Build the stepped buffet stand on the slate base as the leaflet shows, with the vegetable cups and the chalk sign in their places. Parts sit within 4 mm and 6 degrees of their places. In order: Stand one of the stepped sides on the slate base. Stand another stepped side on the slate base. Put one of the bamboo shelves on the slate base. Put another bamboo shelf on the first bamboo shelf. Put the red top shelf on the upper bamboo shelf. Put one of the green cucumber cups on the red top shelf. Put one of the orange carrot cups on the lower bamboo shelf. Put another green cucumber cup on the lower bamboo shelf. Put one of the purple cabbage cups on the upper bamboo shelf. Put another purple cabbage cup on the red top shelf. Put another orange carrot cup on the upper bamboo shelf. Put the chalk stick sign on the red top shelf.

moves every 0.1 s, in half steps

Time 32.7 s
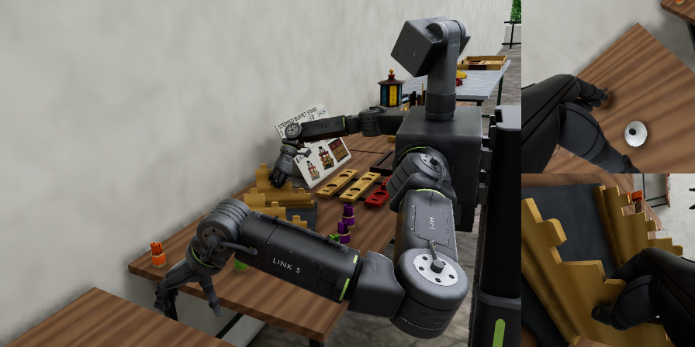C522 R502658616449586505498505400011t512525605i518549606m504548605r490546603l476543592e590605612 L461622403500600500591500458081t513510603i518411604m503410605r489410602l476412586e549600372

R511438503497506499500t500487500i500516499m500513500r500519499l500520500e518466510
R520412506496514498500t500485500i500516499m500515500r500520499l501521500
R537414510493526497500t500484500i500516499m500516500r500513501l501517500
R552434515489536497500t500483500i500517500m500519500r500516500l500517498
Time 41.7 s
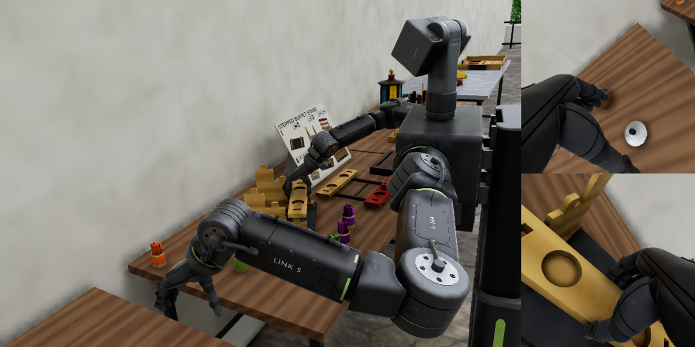C522 R519657586500600500401500513052t512507605i518571605m504572605r490572602l476568592e609600616 L461622403500600500591500458081t513510603i518411604m503410605r489410602l476412586e549599372

hold
R503500501
R502504503501502502500
R500508504501504502500
R500510504500506500500
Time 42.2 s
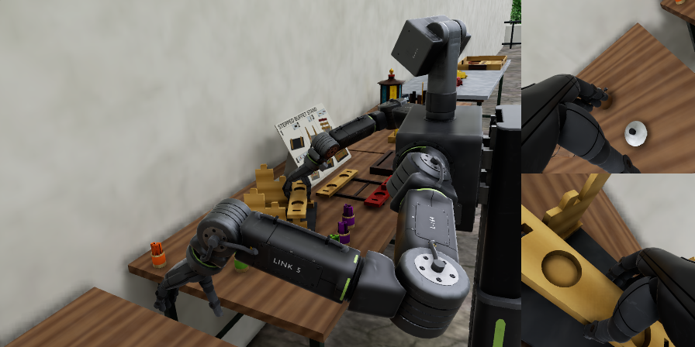C522 R519658586499600500401499514052t512507605i518571605m504572605r490572602l476568592e609601616 L461622403500600500591500458081t513510603i518411604m503410605r489410602l476412586e549599372

R501510502
R501510502
R503512501
R503512501
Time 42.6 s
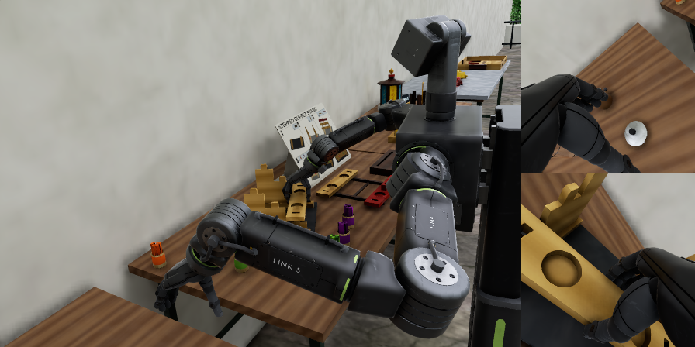C522 R519660586500600500401500515052t512507605i518571605m504572605r490572602l476568592e609602616 L461622403500600500591500458081t513510603i518411604m503410605r489410602l476412586e549599372

R503512501
R503510501t504539489m500488498
R503510501
R503510501
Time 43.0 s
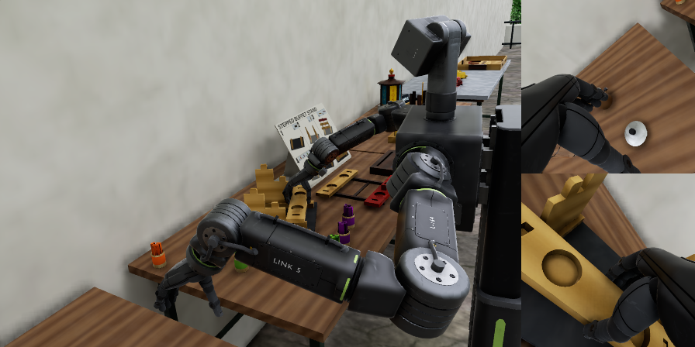C522 R519662586500600500401500515052t513507605i518571605m504572605r490572602l476568592e609603616 L461622403500600500591500458081t513510603i518411604m503410605r489410602l476412586e549599372

R503512501
R503512501
R502512499
R502512499
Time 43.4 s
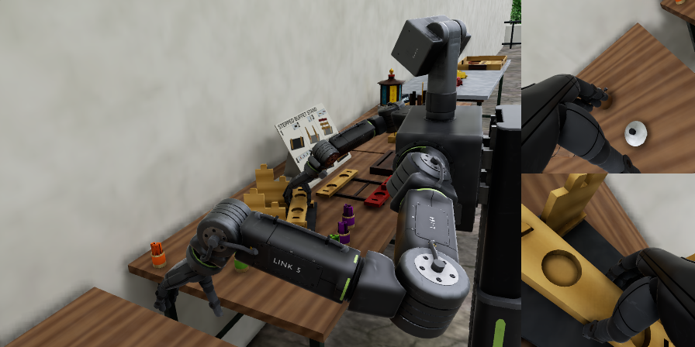C522 R519665586500600500401500515052t513507605i518571605m504572605r490572602l476568592e608603616 L461622403500600500591500458081t513510603i518411604m503410605r489410602l476412586e549599372

R502510499
R503508501
R503498501
hold
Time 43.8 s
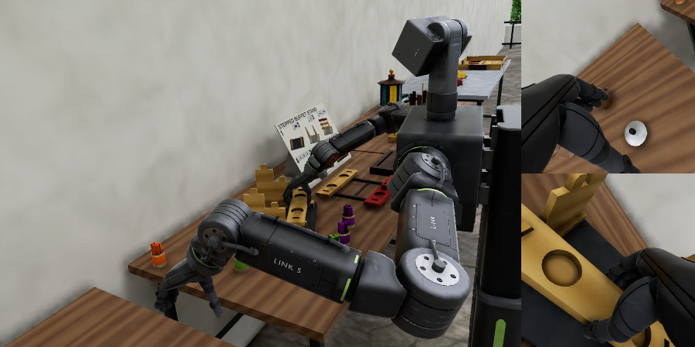C522 R519665586500600500401500515052t513507605i518572605m504572605r490572602l476568592e608604616 L461622403500600500591500458081t513510603i518411604m503410605r489410602l476412586e549599372

hold
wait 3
Rt502523497i499487499m500493499r500497500
R501498502t500502500i500499500m500499500r500499500
R501496502t500499500i500501500m500501500r500501500l500501500
